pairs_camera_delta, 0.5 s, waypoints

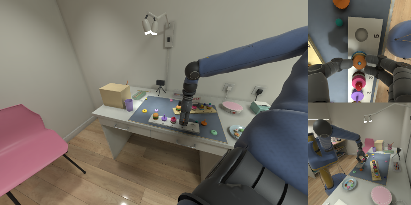R 206 130 725, 0 86 51, -31 49 -82, 27, tips 0 -27 159, 15 22 160, -15 23 160. Base. Head -37 31. Camera 534, 0 -86 -52

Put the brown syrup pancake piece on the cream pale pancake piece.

position x=+1 y=+2 z=+1 rotation rx=+0.1 ry=+0.0 rz=+0.0 grip=-14 thumb thumb_x=+0 thumb_y=+2 thumb_z=-1 index index_x=+0 index_y=-3 index_z=-1 middle middle_x=+0 middle_y=-2 middle_z=-1 | base forward=+0 left=+0 turn_left=+0.0 | head pan=+0.2 tilt=+0.1
